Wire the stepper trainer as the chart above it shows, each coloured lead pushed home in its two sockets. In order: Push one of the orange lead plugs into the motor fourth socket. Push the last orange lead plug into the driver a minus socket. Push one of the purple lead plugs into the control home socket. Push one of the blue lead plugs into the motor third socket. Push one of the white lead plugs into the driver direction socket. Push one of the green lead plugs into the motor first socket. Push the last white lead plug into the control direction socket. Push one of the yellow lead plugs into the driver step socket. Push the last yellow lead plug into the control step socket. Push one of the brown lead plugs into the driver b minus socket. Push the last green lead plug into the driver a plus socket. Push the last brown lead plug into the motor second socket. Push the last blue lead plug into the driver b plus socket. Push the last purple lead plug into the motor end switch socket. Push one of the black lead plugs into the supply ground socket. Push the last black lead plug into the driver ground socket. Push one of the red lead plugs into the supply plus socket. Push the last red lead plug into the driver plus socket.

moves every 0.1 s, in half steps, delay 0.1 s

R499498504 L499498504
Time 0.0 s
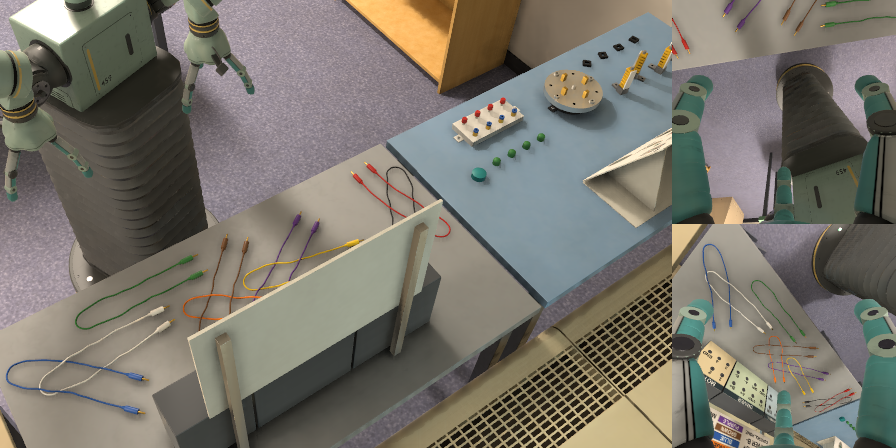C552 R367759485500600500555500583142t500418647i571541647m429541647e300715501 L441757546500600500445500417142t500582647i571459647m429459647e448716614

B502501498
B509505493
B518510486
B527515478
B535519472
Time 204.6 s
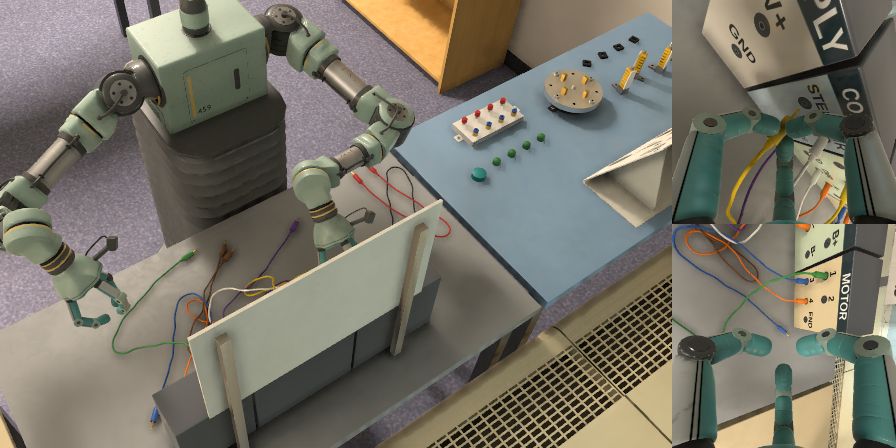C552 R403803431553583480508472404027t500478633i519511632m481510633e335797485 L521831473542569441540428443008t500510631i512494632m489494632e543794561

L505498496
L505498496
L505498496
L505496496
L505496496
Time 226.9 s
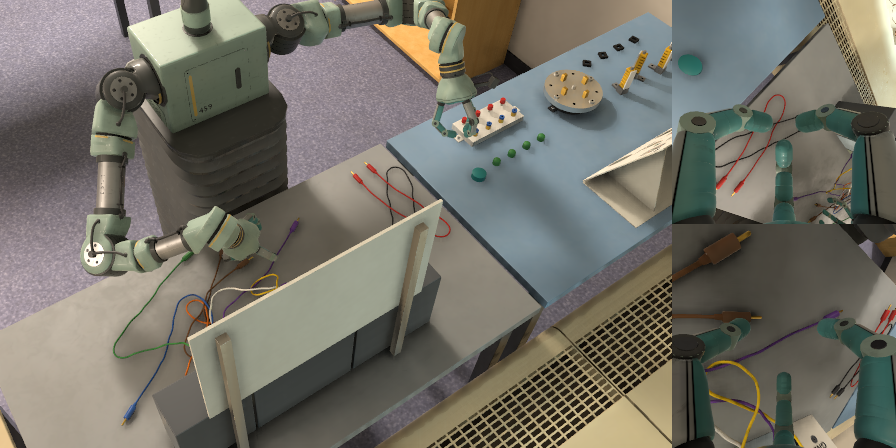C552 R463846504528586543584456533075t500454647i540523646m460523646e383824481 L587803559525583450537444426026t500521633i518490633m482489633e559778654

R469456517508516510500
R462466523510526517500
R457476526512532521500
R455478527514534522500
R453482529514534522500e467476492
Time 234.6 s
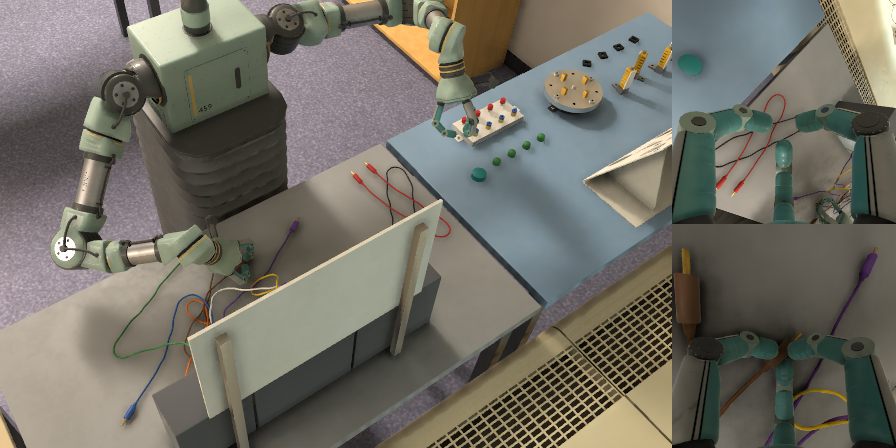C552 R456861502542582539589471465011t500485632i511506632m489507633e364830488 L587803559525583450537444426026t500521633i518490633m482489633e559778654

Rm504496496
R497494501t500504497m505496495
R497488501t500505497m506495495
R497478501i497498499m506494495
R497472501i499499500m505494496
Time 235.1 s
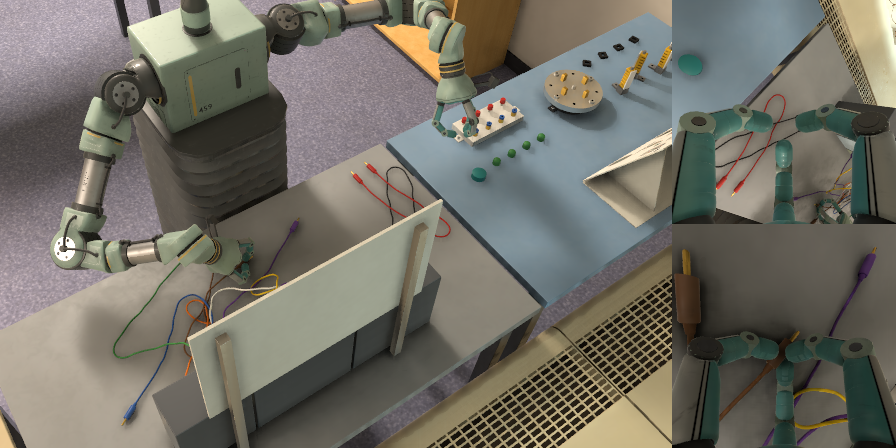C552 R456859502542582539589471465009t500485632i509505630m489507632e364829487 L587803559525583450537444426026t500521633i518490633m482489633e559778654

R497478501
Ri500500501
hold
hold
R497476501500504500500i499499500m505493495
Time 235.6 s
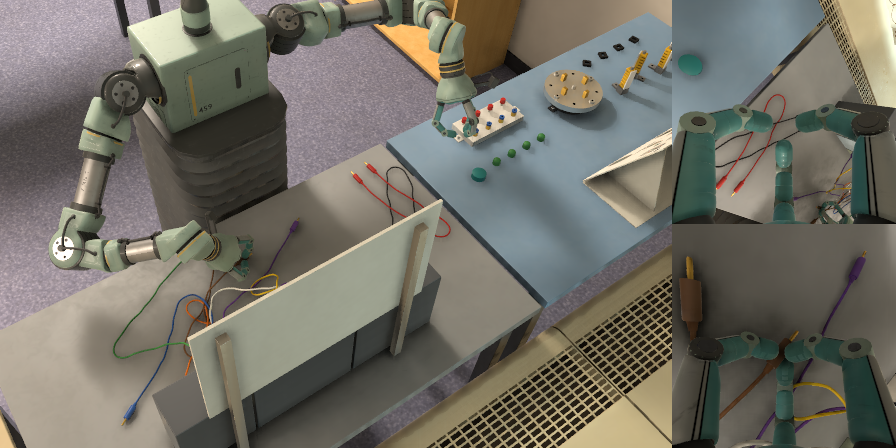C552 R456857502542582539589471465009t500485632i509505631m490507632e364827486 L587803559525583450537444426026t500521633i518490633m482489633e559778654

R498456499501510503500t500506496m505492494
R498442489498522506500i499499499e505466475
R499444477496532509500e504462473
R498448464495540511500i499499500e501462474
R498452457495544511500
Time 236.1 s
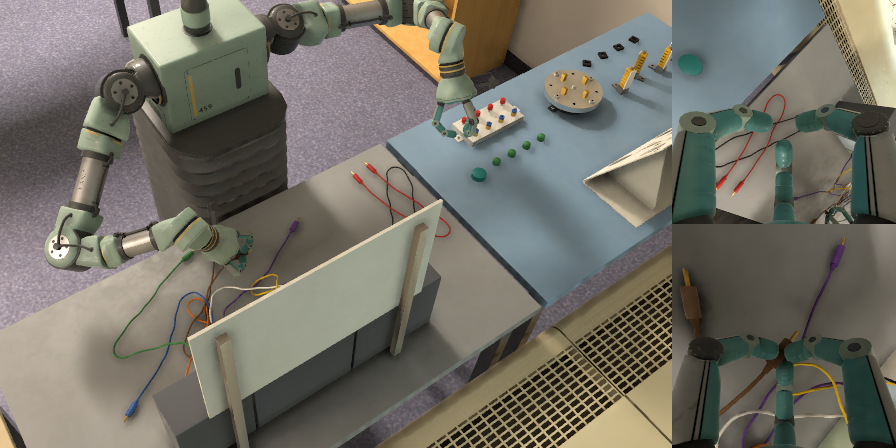C552 R456846498544585530583475450009t500485632i509504630m490507632e364820481 L587803559525583450537444426026t500521633i518490633m482489633e559778654

R498458450494544508500
R498462447495544507500
R496466446494544505500
R494470442495544504500t500507495i500500501m506491493
R492474441495546504500
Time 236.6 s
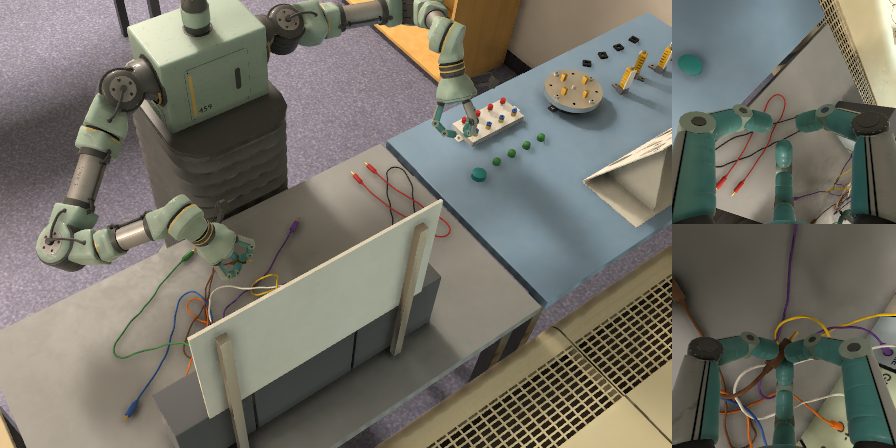C552 R456839487546588512565476428009t500485632i509505631m489507632e364813477 L587803559525583450537444426026t500521633i518490633m482489633e559778654

R490478440494546501500
R489484439494546501500e495488497
R487486438494544498500e496494499
R487490438494544498500
R484494438493544495500t500507494i501500501
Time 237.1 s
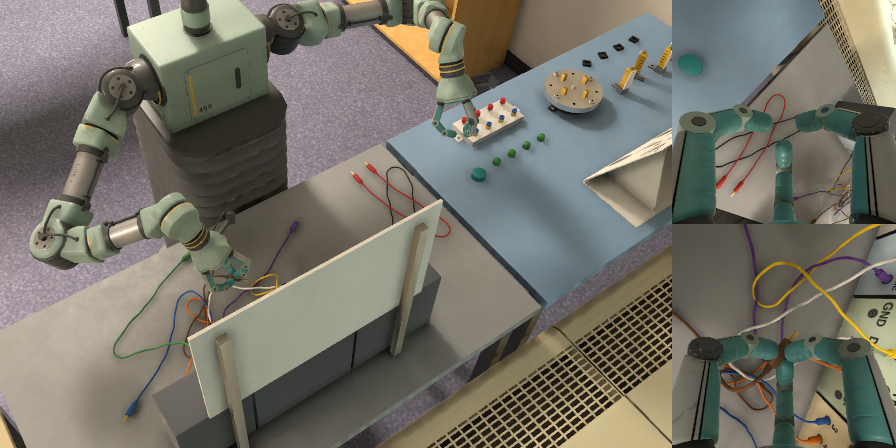C552 R454835472546589493537474411009t500485632i509505631m489507633e362808476 L587803559525583450537444426026t500521633i518490633m482489633e559778654

R484496438493546495500
R484496438493546493500
R483498437493544493500
R484498435492544490500
R487502435494544488500
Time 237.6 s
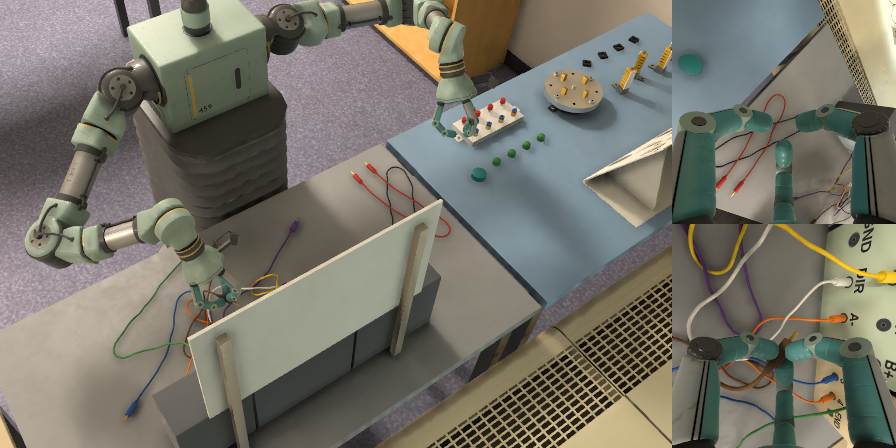C552 R451835457544586473503469405009t500485632i510505631m489507632e359807476 L587803559525583450537444426026t500521633i518490633m482489633e559778654

R490504437492542487500
R494512438490542486500
R500518440491542484500
R509528445490542483500e526548515
R517536451491540482500
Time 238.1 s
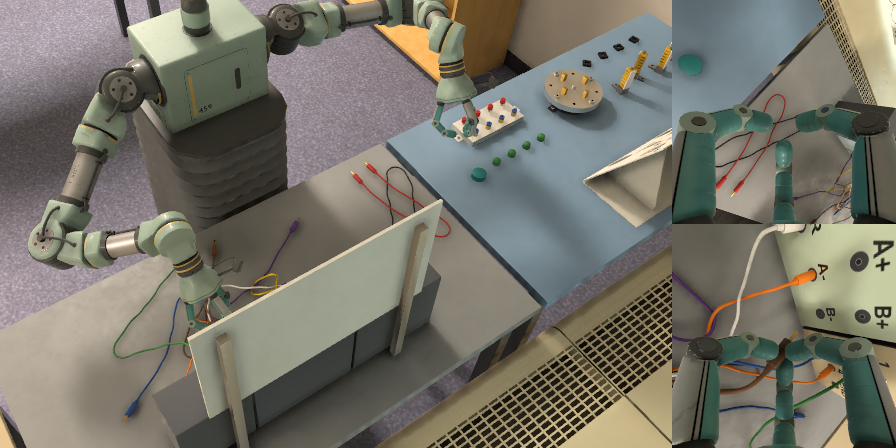C552 R450838442540579454468465412009t500485632i510505631m489507632e360811478 L587803559525583450537444426026t500521633i518490633m482489633e559778654

R522542454490536483500t500508494m507490492
R525542457491532484500t500509493i498499500m508489491
R527532460494520488500t500510493i497498499m509488490
R525520464t500508494i499499500m508489491
R517508475t500507495i500500501m506491493
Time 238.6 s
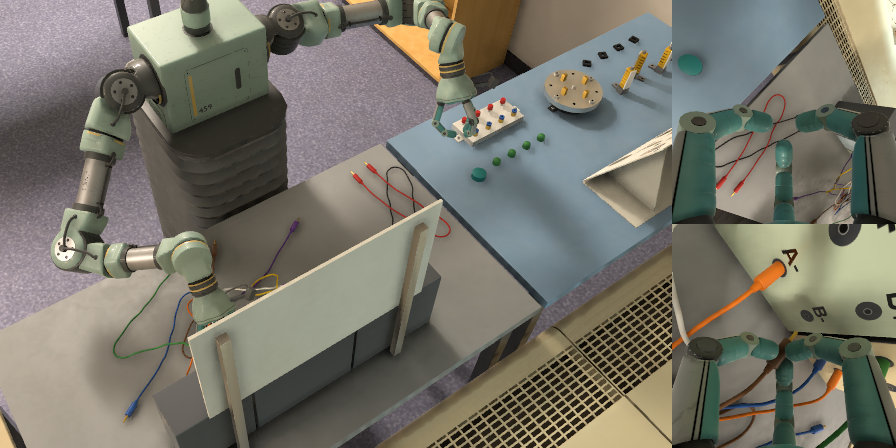C552 R457847431536572441444465424009t500485632i509505631m489507632e369823481 L587803559525583450537444426026t500521633i518490633m482489633e559778654

hold
hold
R497496501500500500500t500508494
hold
hold
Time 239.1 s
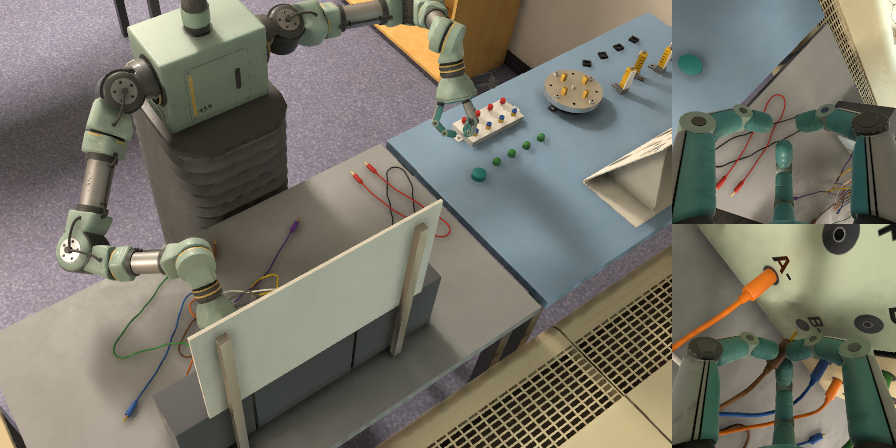C552 R458847429536572440444465424010t500485632i510505632m489507632e370823481 L587803560525583450537444426026t500521633i518490633m482489633e559778654

hold
R500498500
R501496498
R502496497
R501496496
R502496494
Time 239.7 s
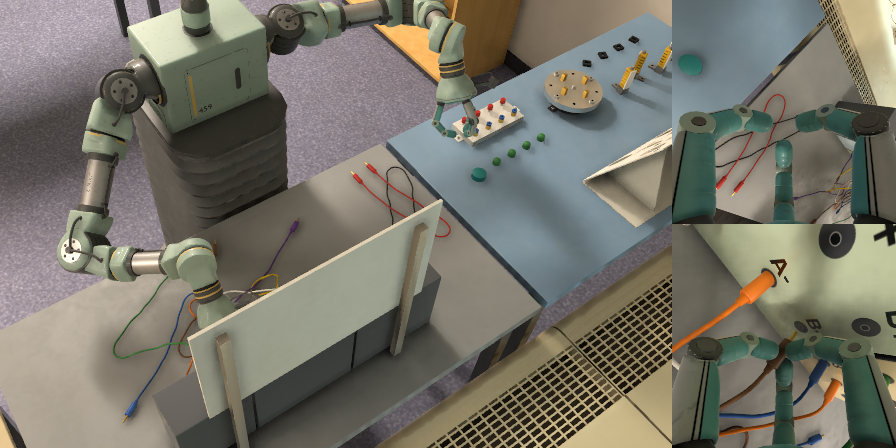C552 R458847429536572440444465424010t500485632i510505632m489507632e371823481 L587803559525583450537444426026t500521633i518490633m482489633e559778654

R502496494
R503496495
R502498494
R502498494498500499500
R502498494497502498500
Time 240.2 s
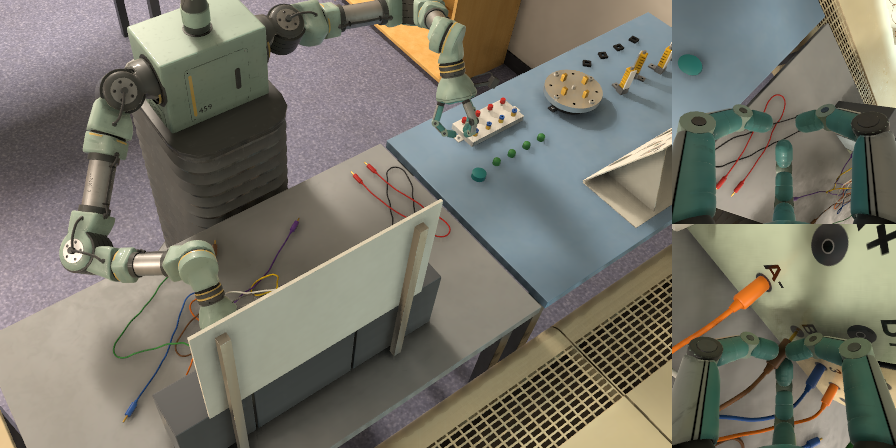C552 R459847427536572440444465424010t500485632i510505632m489507632e372823481 L587803559525583450537444426026t500521633i518490633m482489633e559778654

hold
hold
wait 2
R500496500497500498500t500506496i501499500m506492494
R502496497492500494500
R502496497485500490500t500505496i501500500
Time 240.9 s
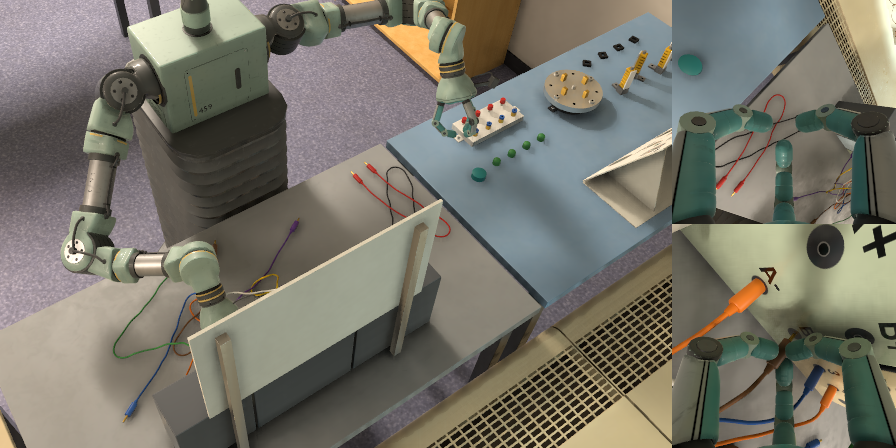C552 R460847426537570438443464426010t500485632i510504632m489507632e372824481 L587803559525583450537444426026t500521633i518490633m482489633e559778654

R502496494480500486500t500503498i497500497m504495497
R502496494477500484500t500504498i496499497m505495496
R502496494477498484500t500506497i496499497m506495495
Rt500507496i497499497m507494494
Ri497499498m508493494
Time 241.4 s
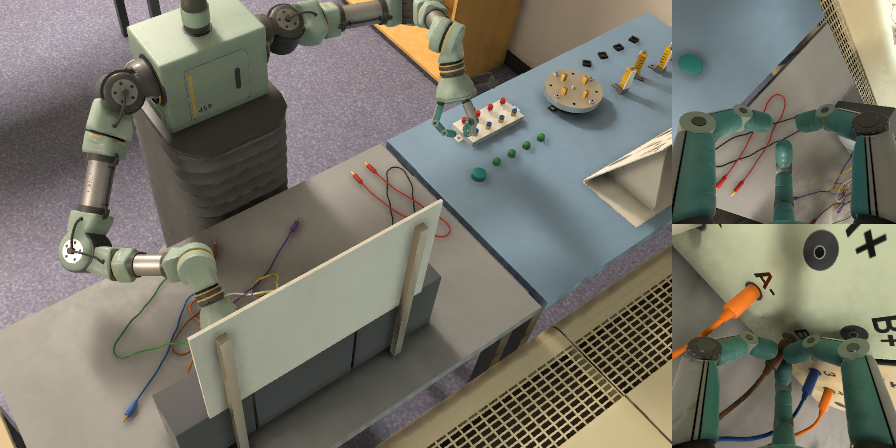C552 R461846425543558430440460431008t500485632i507504629m488506633e369827485 L587803560525583450537444426026t500521633i518490633m482489633e559778654

Rm508493493
hold
Ri500500501
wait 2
R497496501t500504498i500500499m504496497
R496498502t500500499m501500500
Rt500498500i501501500m499501500
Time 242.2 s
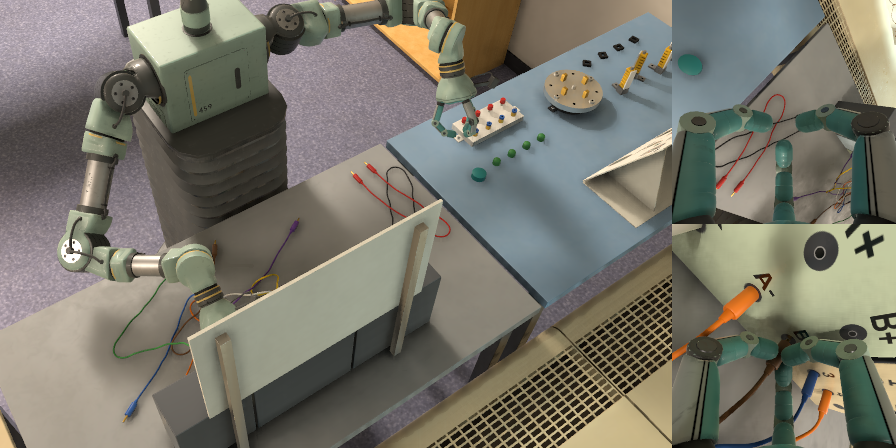C552 R461846425544555429440459431007t500485632i505503628m488506633e368828486 L587803559525583450537444426026t500521633i518490633m482489633e559778654

R495498504t500499500i501500500
R492498509t500498500i502501501m498500500
R487498515t500497500i503502501m497501500
R488498514t500496500i504502501m496502500
Rt500498500i507504502
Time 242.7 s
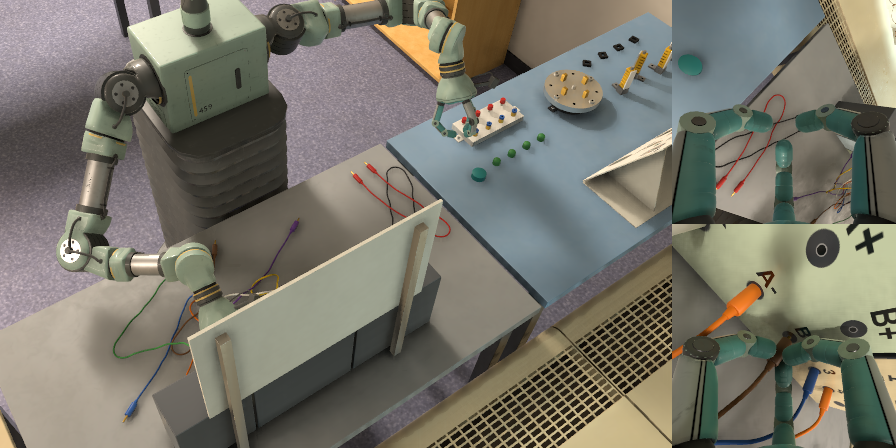C552 R460846426544554429440459431012t500482632i507504628m486507633e367829486 L587803559525583450537444426026t500521633i518490633m482489633e559778654

Ri507504503
Ri506504503m499501500
Rt500500501
R499500502498500496500i503501502
R499506497490500490500i502501501
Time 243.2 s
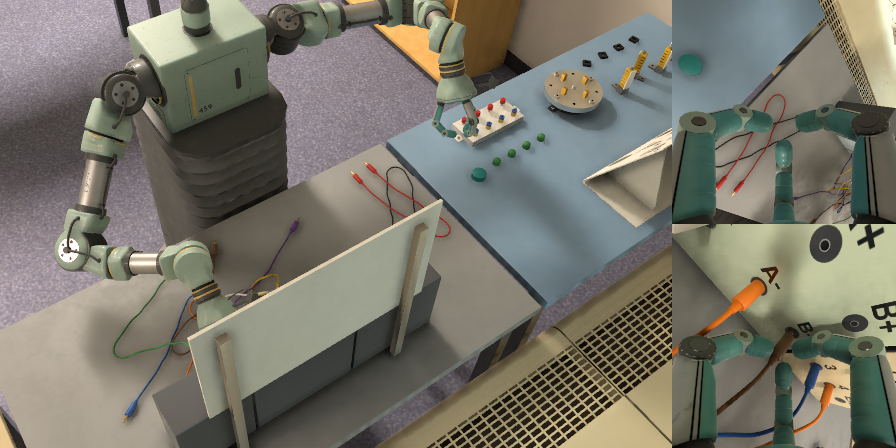C552 R459846427544554429440459431023t500480632i516509632m483510633e366829487 L587803559525583450537444426026t500521633i518490633m482489633e559778654

R502512494482498488500
R501512496485498490500e493514514
Re497506505
R497500501497500498500
hold
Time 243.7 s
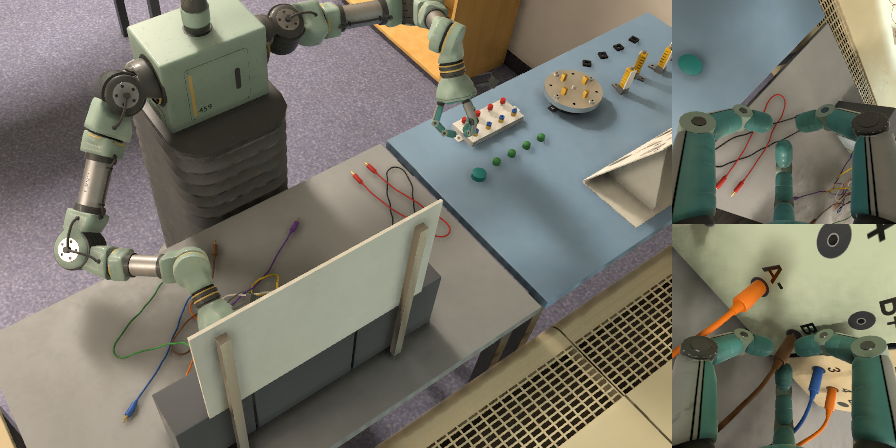C552 R460848426548546425438458434024t500480633i517510633m483510633e365832489 L587803560525583450537444426026t500521633i518490633m482489633e559778654

hold
Rt500505500i496498500m504498500
Rt500506500m505497500
Ri496497500
Rt500504500i496497500m505497500
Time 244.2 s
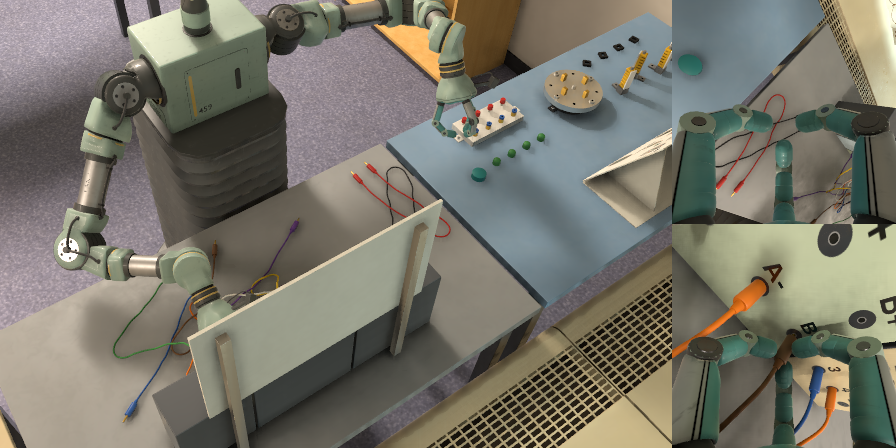C552 R460848426548545425437457435016t500485633i514508633m486508633e364832489 L587803559525583450537444426026t500521633i518490633m482489633e559778654

Rt500504500i496497500m505498500
Rt500502498i496498498m504498497
Rt500507495i490494493m510495492
Rt500510492i486492489m513492488
Rt500508494i488493491m511494491
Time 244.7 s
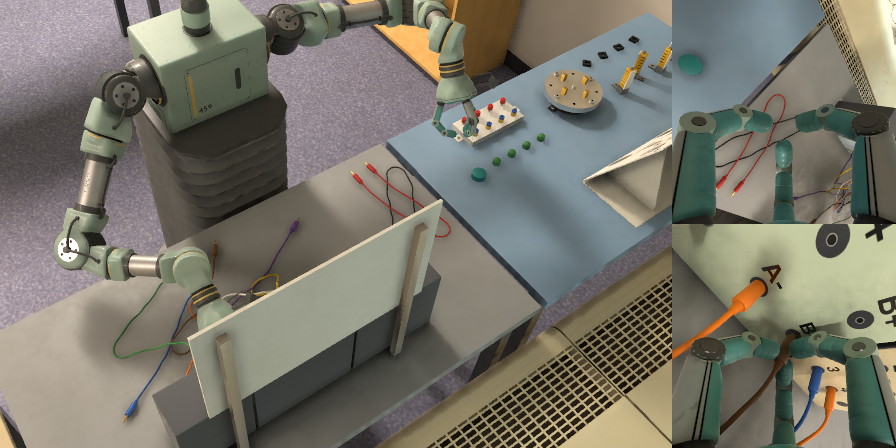C552 R460848426548545425437457435011t500487633i513507633m489506632e364832489 L587803560525583450537444426026t500521633i518490633m482489633e559778654

Rt500509494i486492490m512493491
Rt500510493i485491488m514492489
Rt500511493i484491487m514491488
hold
hold
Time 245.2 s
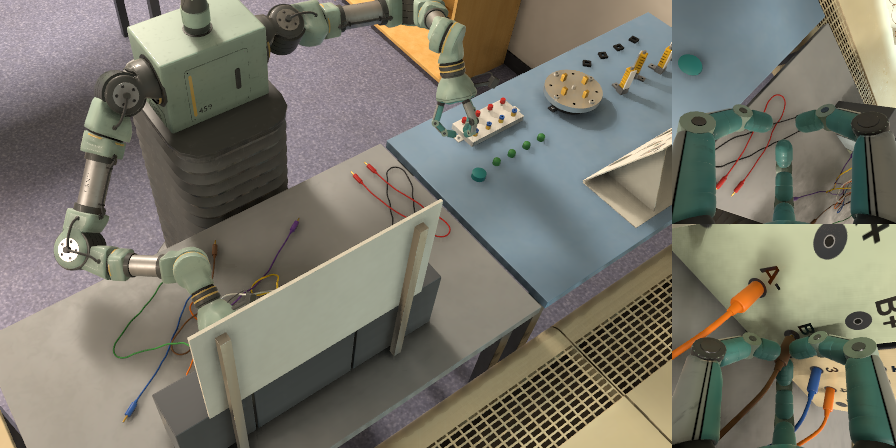C552 R460848426548544424437457435010t500487632i513507633m490506632e365832489 L587803560525583450537444426026t500521633i518490633m482489633e559778654

R500502500
R501502498
R502502494
R503502492
R504502491
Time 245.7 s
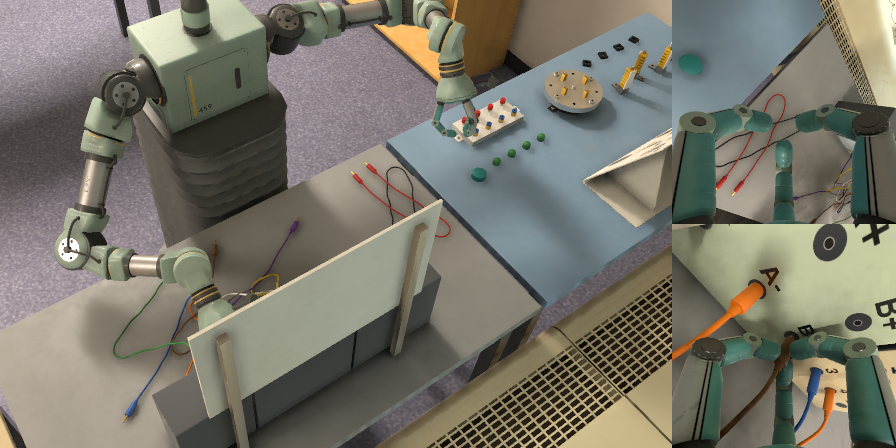C552 R460848426548544424437457435010t500488632i512507632m490506631e365832489 L587803560525583450537444426026t500521633i518490633m482489633e559778654

R505502489
R506502487
R506502485
R506502485
hold
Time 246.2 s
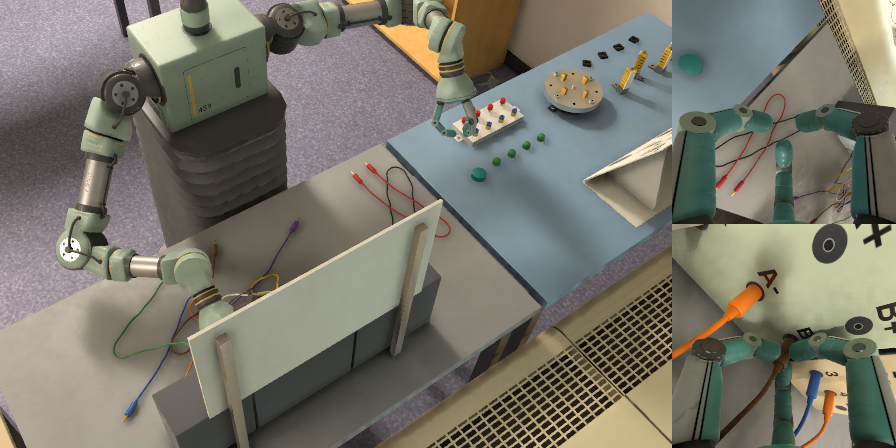C552 R461848425548544425437457435010t500488631i511508631m489505631e366832489 L587803560525583450537444426026t500521633i518490633m482489633e559778654

R503502492
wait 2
R498500499t500509494i487491490m514493490
R498498503t500503498i493495496m507497496
R497498505t500496501i502499500m498502500
R497498505t500494501i505501501m495504501
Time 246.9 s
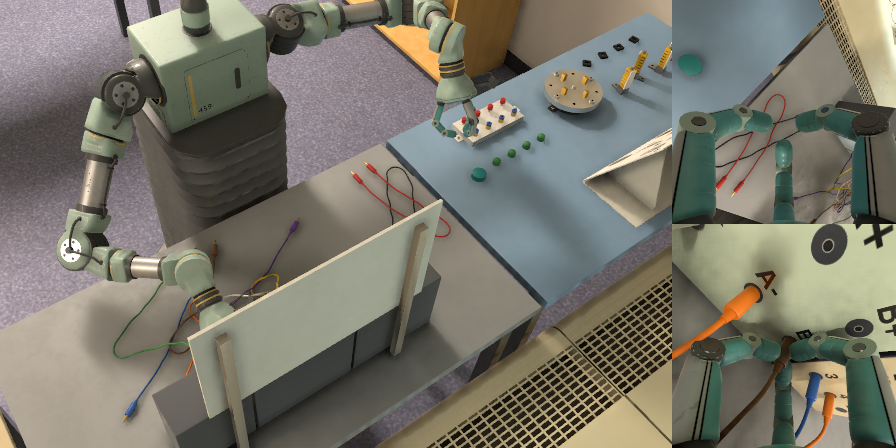C552 R461848425548545424437457435011t500487631i511508632m488506632e366832489 L587803559525583450537444426026t500521633i518490633m482489633e559778654

R494496508t500494501m495504501
R489490512t500494501i505503501m495503501
R478480528t500494500i504502500m496502500e479492502
R467468545500498500500t500495500m498501500e462486503
R461458553503484502500t500498500i501501500
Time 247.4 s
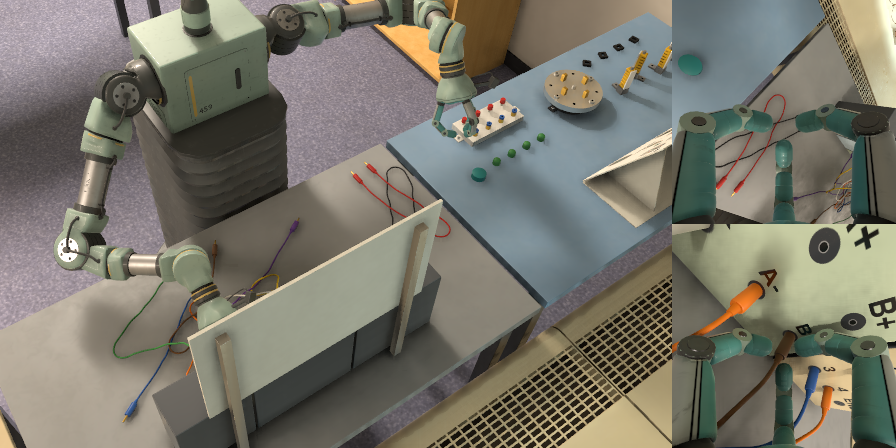C552 R459845429548545425438457434027t500477632i518510632m482511633e362831489 L587803559525583450537444426026t500521633i518490633m482489633e559778654

R458454551507470505500t500501500
R459456549507460507500t500502500
R461462553507456507500
R461472556507456507500
R462480559509456508500
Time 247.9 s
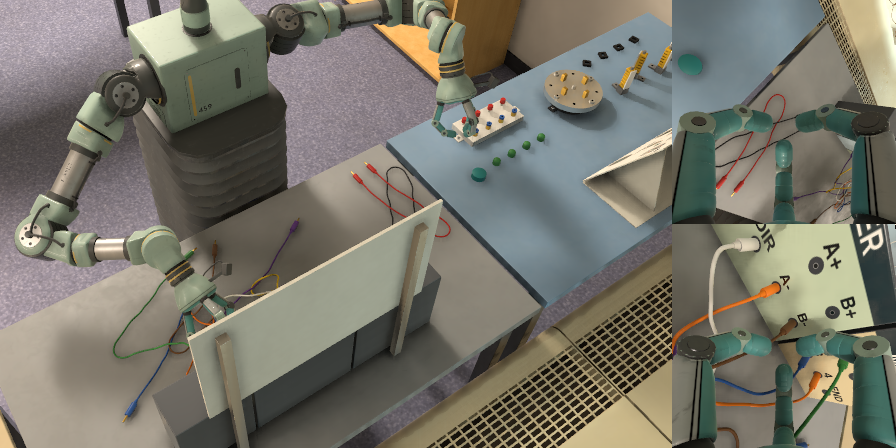C552 R451838440563550440457458420027t500478632i518511632m482511633e347819487 L587803559525583450537444426026t500521633i518490633m482489633e559778654

R462488562508454510500
R463492564506454509500
R464496563506454509500
R466500564505456511500
R466502564503456509500
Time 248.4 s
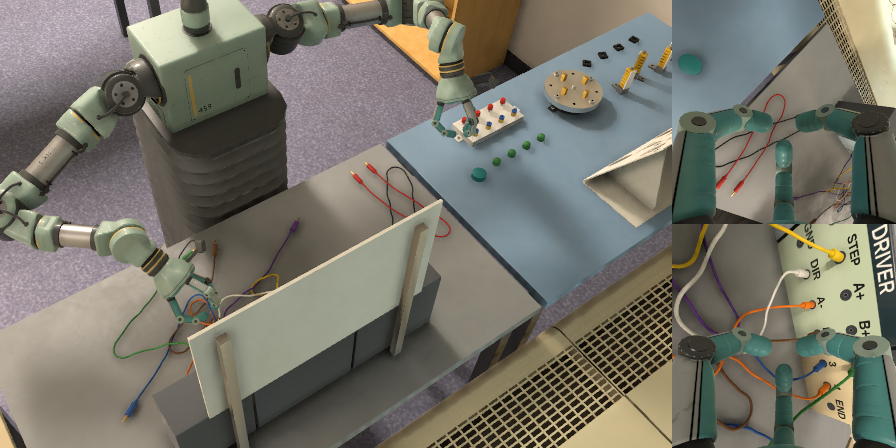C552 R443836456575559470494461408027t500478632i518511632m482511633e330798489 L587803559525583450537444426026t500521633i518490633m482489633e559778654

R466502564503456509500
R466502564503456509500
R467502565502454511500
R467502565499454512500
R467502565499454512500
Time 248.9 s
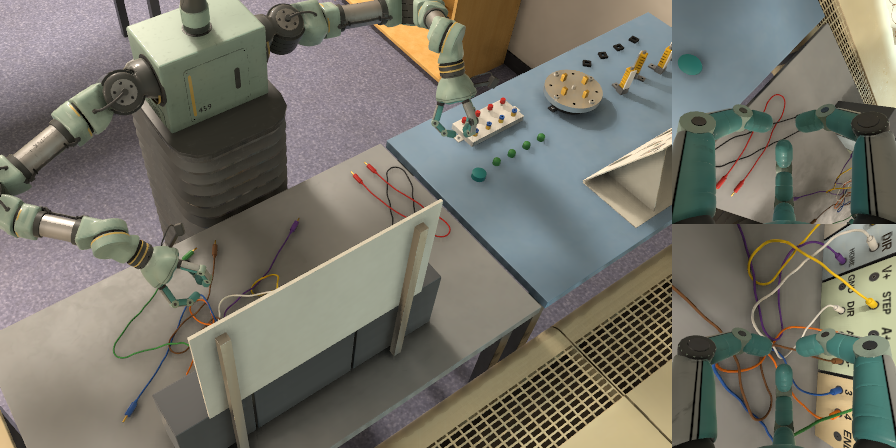C552 R436837471576565496528463412027t500478632i518511632m482511633e324788491 L587803559525583450537444426026t500521633i518490633m482489633e559778654

R469504566499454512500
R469504566499454512500
R469504566498454511500
R469502566498456511500
R467502565496456509500
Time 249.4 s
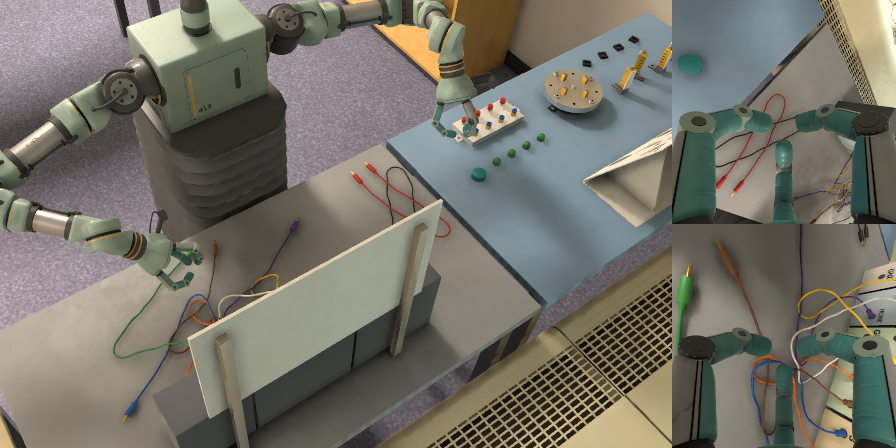C552 R428839486567571520559465427027t500478632i518511632m482511633e322785493 L587803559525583450537444426026t500521633i518490633m482489633e559778654

R467502565496456509500
R467504565495456511500
R469506566495456511500
R470512564493456510500
R471520563494456508500
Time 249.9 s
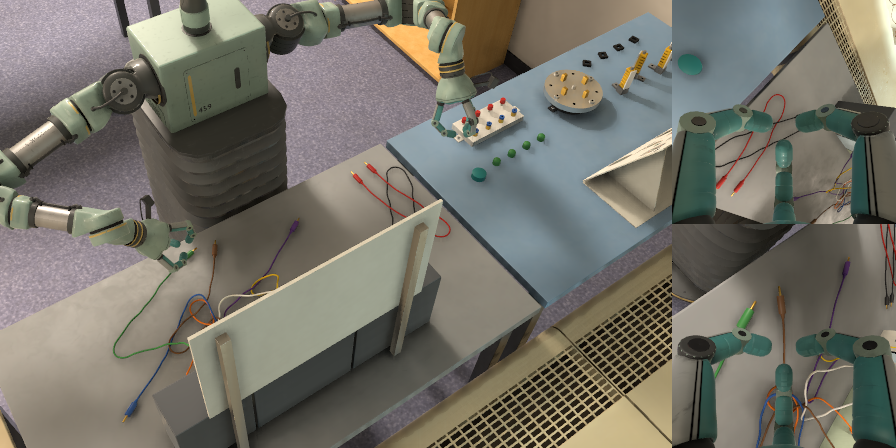C552 R421841501551577537582468453027t500478632i518511632m482511633e322786492 L587803559525583450537444426026t500521633i518490633m482489633e559778654

R478534550493456507500
R484548537493458507500
R491556520494468505500
R496552509497480505500
R497534505
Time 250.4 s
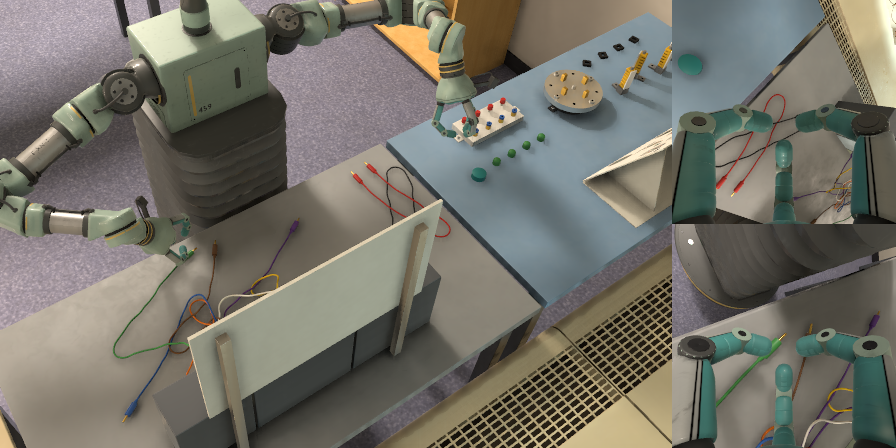C552 R418850508537581545593470478027t500478632i518511632m482511633e326791490 L587803559525583450537444426026t500521633i518490633m482489633e559778654

R498516503
hold
R499498502
hold
hold
hold
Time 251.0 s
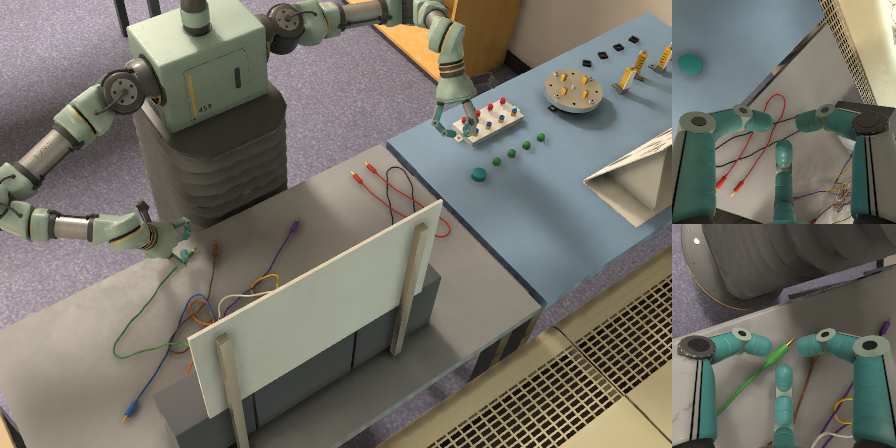C552 R417853509535582546594471480027t500478632i518511632m482511633e328794489 L587803559525583450537444426026t500521633i518490633m482489633e559778654

R511506495
R518516491
R521526490
R517532493498502499500
R509532497
R503524499
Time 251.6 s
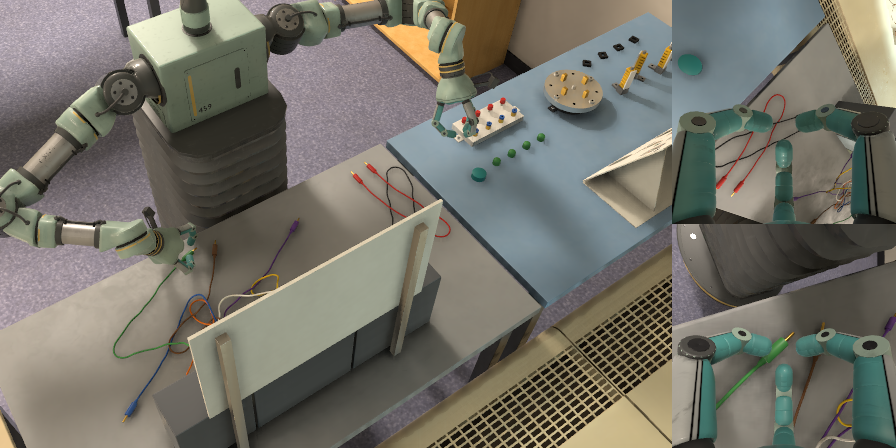C552 R421857507535582546594471480027t500478632i518511632m482511633e331798488 L587803559525583450537444426026t500521633i518490633m482489633e559778654

R497514501
hold
Rt500504501i496498500m504498500
Rt500504501
Rt500504501i496497500m504497500
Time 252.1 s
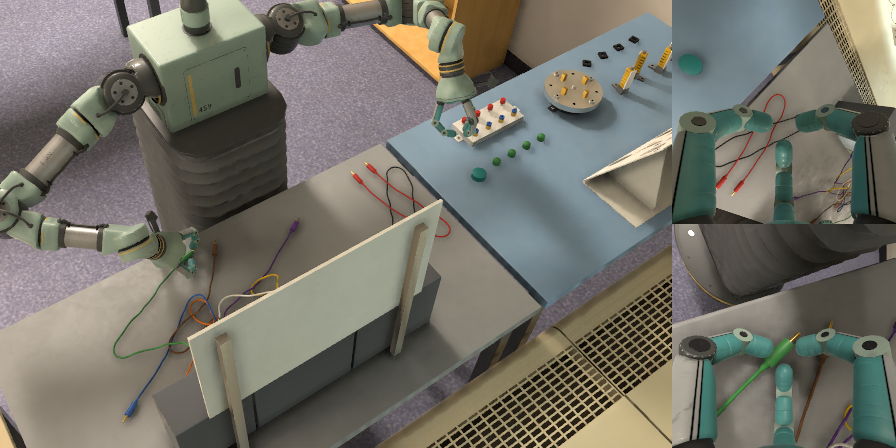C552 R421860507535582545594471480025t500480632i518510633m482510633e332800488 L587803560525583450537444426026t500521633i518490633m482489633e559778654

Rt500504500i496497500m504497500
Rt500504500i496497500m504497500
Rt500504500i496498500m504497500
Rt500499500i499500499m501499499
Rt500502498i496498497m504497496
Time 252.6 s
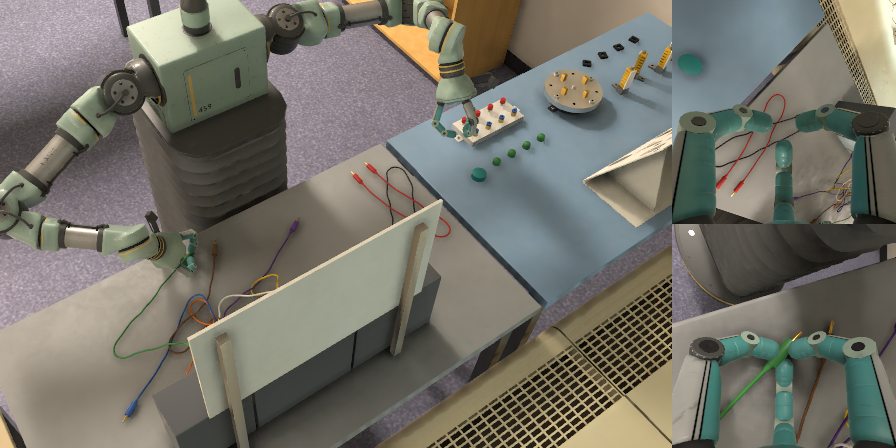C552 R421861507535582545594471480012t500486633i512507633m488507633e332800488 L587803559525583450537444426026t500521633i518490633m482489633e559778654

hold
Rt500504498i496498498m505496497
R499498502m505496497
R499492502t500505497i497498499m506495496
R499484502t500506496m507494495
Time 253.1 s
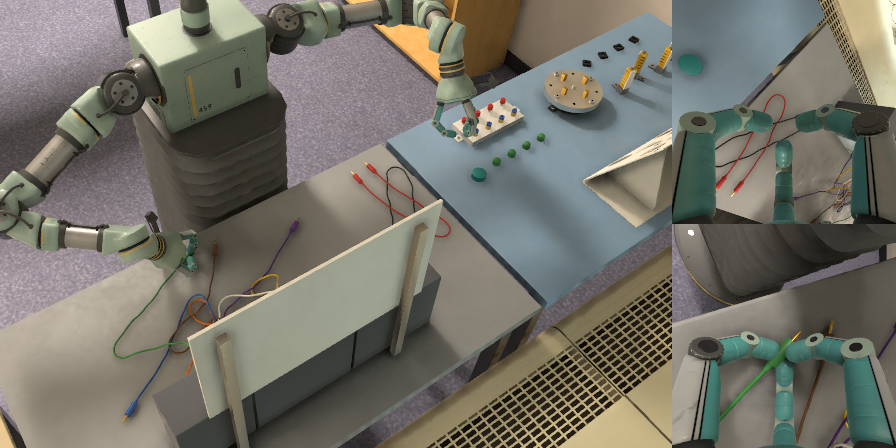C552 R421861507535582545594471480010t500485632i509505630m488507633e332800488 L587803559525583450537444426026t500521633i518490633m482489633e559778654

R499474502i497498499m507494494
R499474502i499500500m505494495
Ri500500501
Rm505493495
R497496501
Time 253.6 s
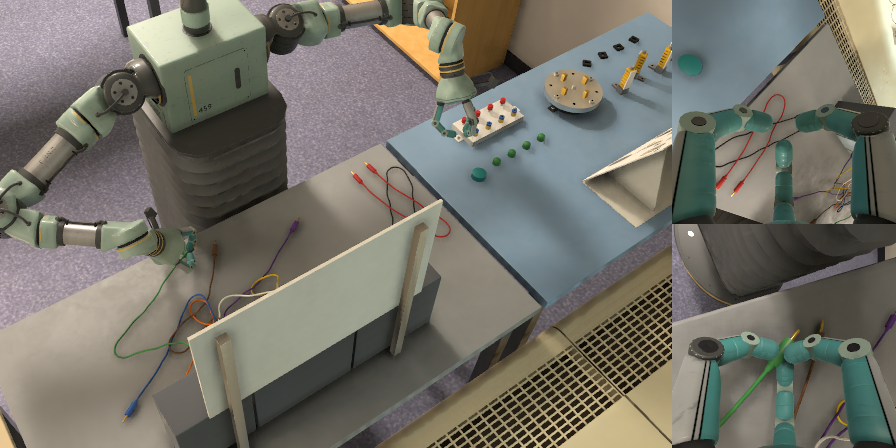C552 R421857507535582545593471480009t500486632i508504630m489508633e331798488 L587803559525583450537444426026t500521633i518490633m482489633e559778654

hold
hold
R499478502500504500500m506491494
R500458500500510500500t500507495i499499501m507491493
R506444492501522498500
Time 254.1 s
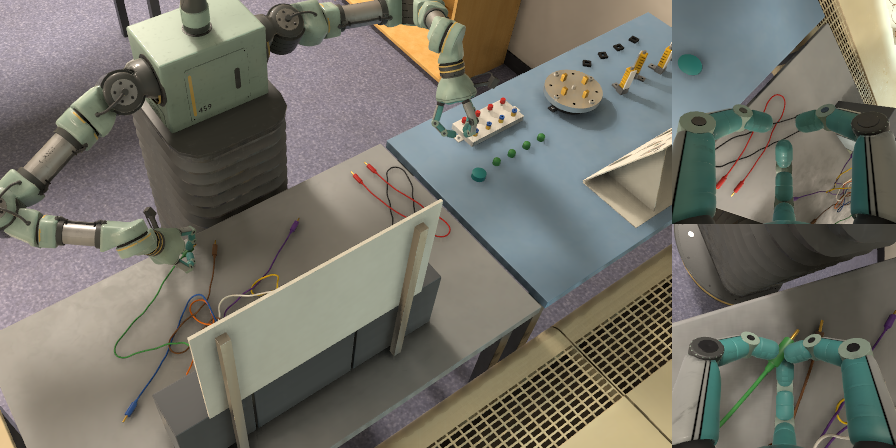C552 R421856507536582545593471479009t500486632i508504630m489508633e331798488 L587803559525583450537444426026t500521633i518490633m482489633e559778654

R512442482504532498500i500500501
R519446469504540498500m507490493
R523452463502544497500
R527458458502546497500
R530462457502544497500
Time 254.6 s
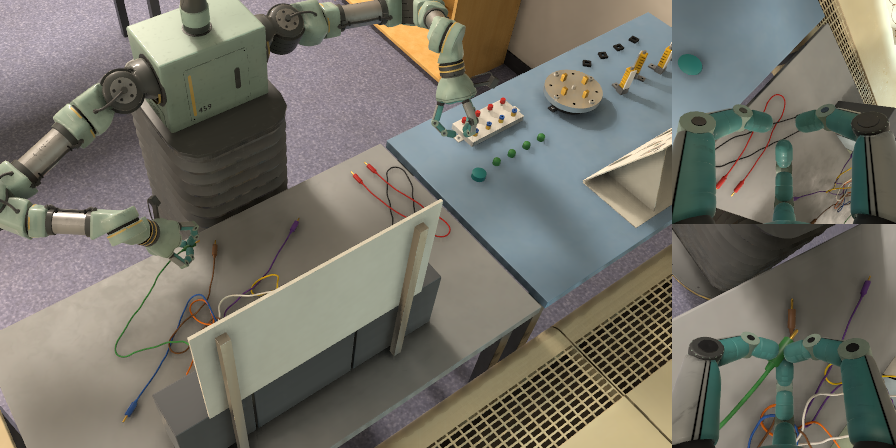C552 R425844502546581536585470457008t500486632i508504631m489507633e328791488 L587803559525583450537444426026t500521633i518490633m482489633e559778654

R531464456502544497500
R532468454501544496500t500508494i501500501
R535470453501546496500
R535474453501546496500
R536478452501544496500
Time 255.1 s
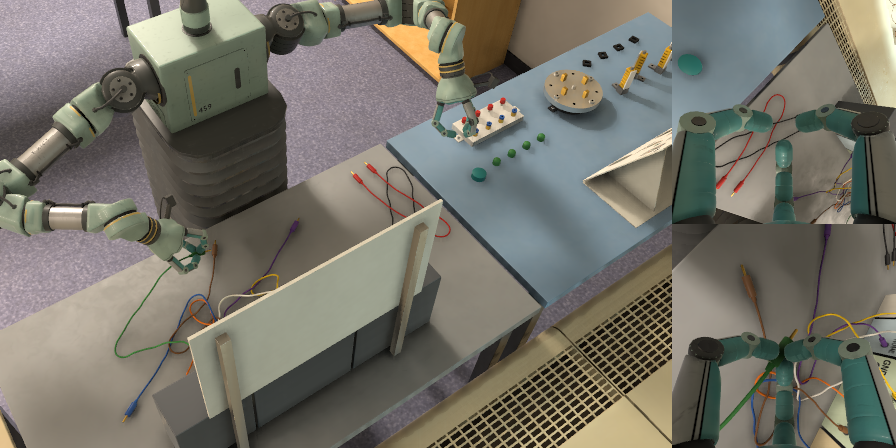C552 R433837491558579519565469430009t500486632i509505631m489507633e328790488 L587803559525583450537444426026t500521633i518490633m482489633e559778654

R535480449501544496500
R535484449501544496500
R537484450499546494500
R537484450498546496500
R537486450498546496500i499500500m508490491
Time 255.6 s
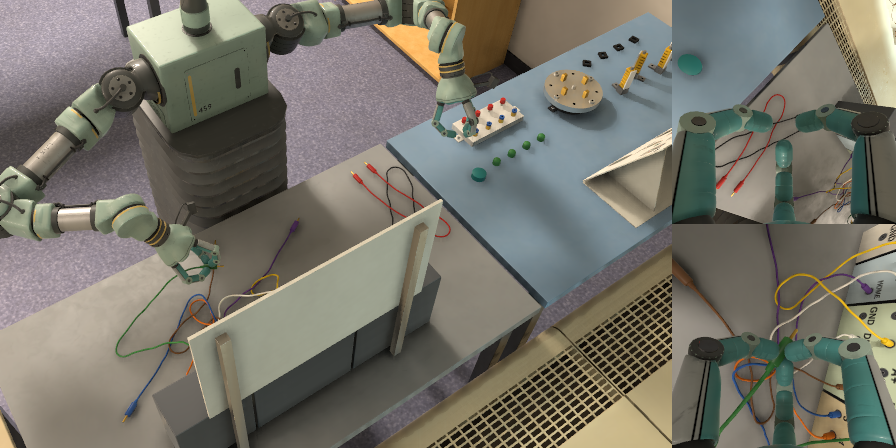C552 R442833477564577496533468411009t500486632i509505631m489507633e335793483 L587803559525583450537444426026t500521633i518490633m482489633e559778654

R537486450498544496500m507490492
R537486450498544496500
R538486448498546496500
R538486448498546496500
R538488448498546496500
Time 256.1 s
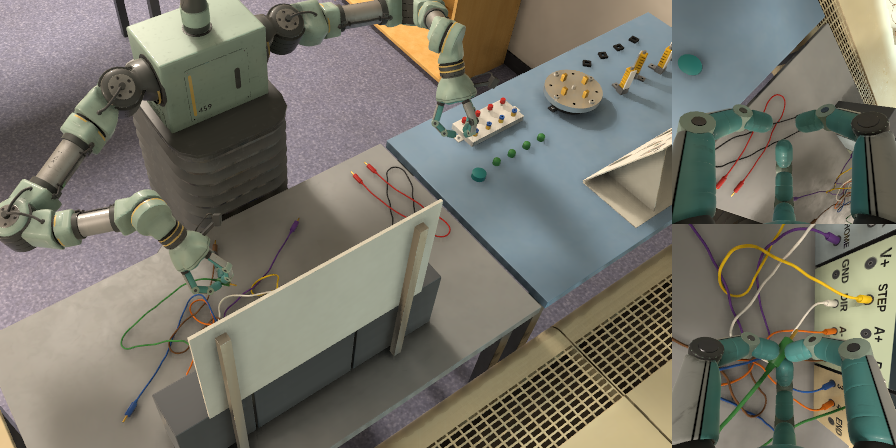C552 R450830466561575476503467406009t500486632i509505631m489507633e345797479 L587803559525583450537444426026t500521633i518490633m482489633e559778654

R538488448498546496500
R538490448498546496500
R538492448498544496500e579508477
R538496448498544496500i500500501
R538500448497544498500
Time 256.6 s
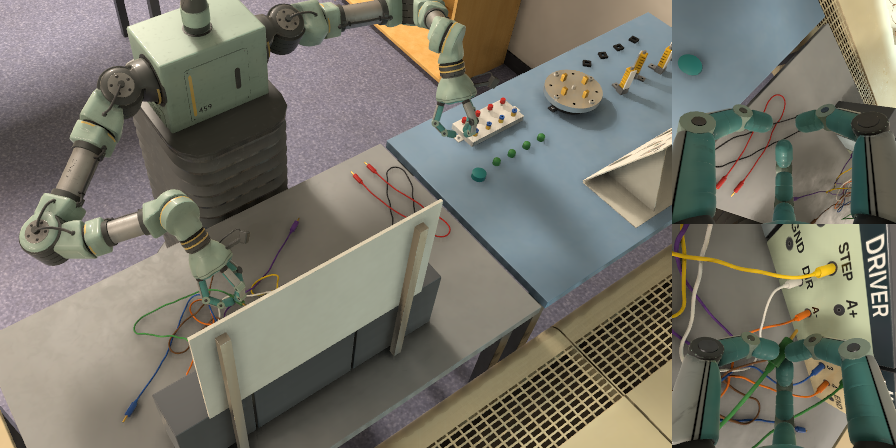C552 R460828452550573453467466412009t500486632i509505632m489507633e364801472 L587803559525583450537444426026t500521633i518490633m482489633e559778654

R538506448497542498500i500499500m508490491
R538512448497536498500
R533510452498524499500m508490492
R527506460
R515500474m507490492
